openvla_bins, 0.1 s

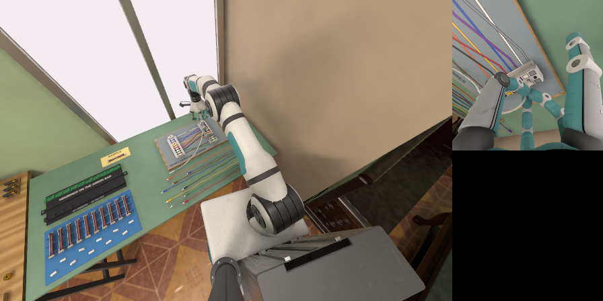R -160 -202 1023, 8 62 78, 82 -49 30, 1, tips 0 -7 132, 95 -31 143, 6 6 131, -7 7 134, -94 -31 142. Base. Camera 832, 0 -52 -85

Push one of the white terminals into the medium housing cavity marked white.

128 128 128 128 128 128 0 128 128 128 128 128 128 128 128 128 128 128 128 127 128 127 128 128 128
